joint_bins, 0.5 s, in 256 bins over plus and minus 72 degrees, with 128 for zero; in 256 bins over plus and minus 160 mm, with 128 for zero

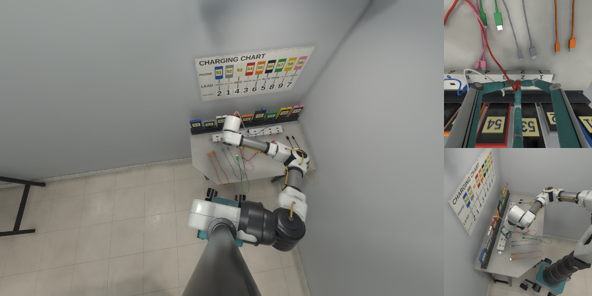R joints 59 20 -78 117 50 -98 8, 506 64 83, 23 8 -97, 16 98 12, 11, tips 0 -15 200, 11 7 199, -6 3 198. Torso joints 432. Base. Camera 38 6 1081, 35 7 -93, 20 -98 0

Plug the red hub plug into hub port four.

134 126 133 123 134 126 124 0 128 128 128 128 128 128 128 128 128 128 128 128 128
